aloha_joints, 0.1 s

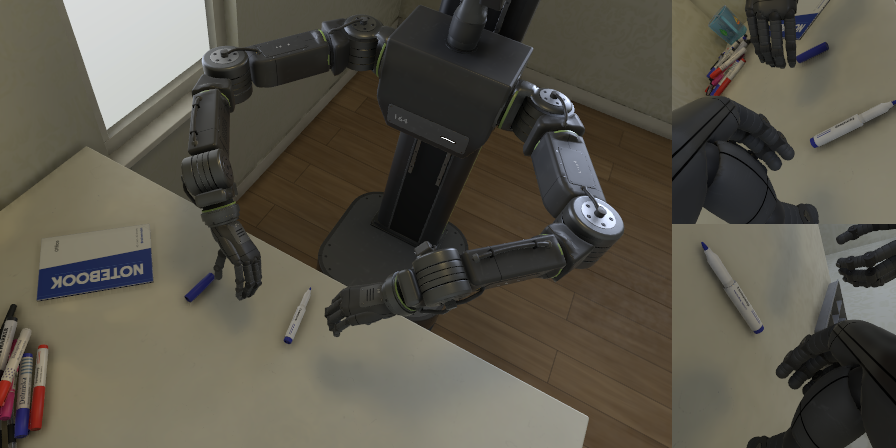R joints 85 40 -81 77 104 -51 -69, 656 -142 90, 50 1 -86, 1 100 1, 49, tips 12 9 104, 18 70 105, 3 70 106, -10 70 102, -23 72 92. L joints 94 31 -86 72 108 -61 -26, 620 78 124, 2 -3 -100, -44 90 -4, 37, tips 13 -15 105, 17 -64 105, 3 -64 105, -11 -65 103, -23 -66 92. Torso joints 531. Camera 1018 177 898, -57 -23 -79, -49 87 10
[1.643, 0.549, -1.501, 1.265, 1.880, -1.062, -0.454, 0.46, 0.013, -0.015, 0.105, 0.017, -0.064, 0.105, 0.003, -0.064, 0.105, -0.011, -0.065, 0.103, -0.023, -0.066, 0.092, 1.492, 0.706, -1.412, 1.344, 1.811, -0.896, -1.210, 0.60, 0.012, 0.009, 0.104, 0.018, 0.070, 0.105, 0.003, 0.070, 0.106, -0.010, 0.070, 0.102, -0.023, 0.072, 0.092, 0.531]

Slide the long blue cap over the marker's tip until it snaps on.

[1.633, 0.458, -1.558, 1.296, 1.806, -0.963, -0.307, 0.46, 0.013, -0.014, 0.105, 0.017, -0.064, 0.105, 0.004, -0.065, 0.105, -0.011, -0.065, 0.102, -0.023, -0.067, 0.092, 1.469, 0.742, -1.359, 1.197, 1.927, -1.032, -1.333, 0.60, 0.012, 0.009, 0.104, 0.018, 0.070, 0.105, 0.003, 0.070, 0.106, -0.010, 0.071, 0.102, -0.023, 0.071, 0.092, 0.533]
